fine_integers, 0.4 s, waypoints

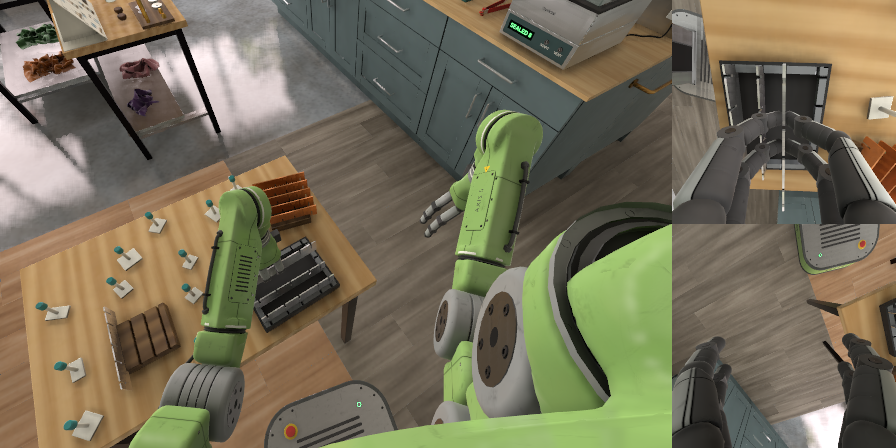R 384 -414 973, 0 0 -100, 19 98 0, 126, tips 18 -74 147, 18 74 147, -18 74 147, -18 -74 147. L 470 24 856, 0 0 -100, 97 26 0, 0, tips 18 5 146, 18 -7 146, -18 -6 146, -18 6 146. Base. Camera 99 -24 1592, 51 -17 -84, -32 -95 0
38416,-41439,97265,-3013,-31263,-61,12610,1845,-7384,14667,1842,7365,14673,-1842,7366,14673,-1842,-7366,14673,47010,2383,85606,-19144,-24869,-14,0,1850,550,14566,1842,-679,14558,-1842,-615,14604,-1842,621,14556,0,0,0

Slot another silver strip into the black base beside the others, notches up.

38408,-41432,97270,-3014,-31263,-56,12610,1845,-7381,14669,1842,7362,14675,-1842,7362,14675,-1842,-7362,14675,46920,2368,83457,-19638,-24946,202,0,1847,-1850,13037,1842,2729,12257,-1842,2954,12105,-1842,-2722,12223,-10,9,0
